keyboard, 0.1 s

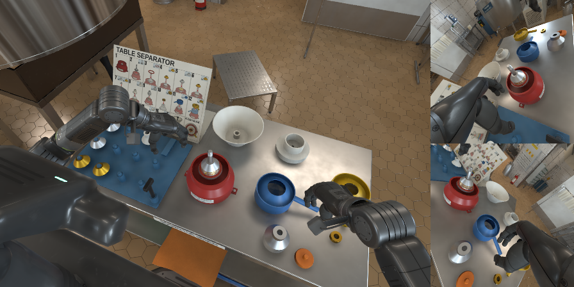R 260 616 255, 0 100 1, -13 -1 99, 26, tips 15 26 124, 24 67 125, 7 67 125, -10 41 66, -21 40 59. L -136 617 461, 0 100 -3, -92 -1 -39, 69, tips 15 -5 125, 24 -89 126, 6 -89 125, -10 -40 66, -21 -39 59. Base. Camera 810, 1 79 61, 100 -1 0

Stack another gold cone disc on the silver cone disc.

L> a22 f10 w2
